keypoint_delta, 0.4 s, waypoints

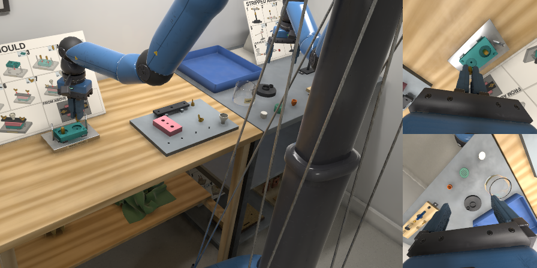R 368 646 1505, 0 100 0, -99 0 -16, 94. L -330 756 1174, 0 100 0, -97 0 23, 11. Base. Camera 844, 5 56 83, 100 -10 0

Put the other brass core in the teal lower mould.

R500500500 L496514500509499497489499504 B500500500
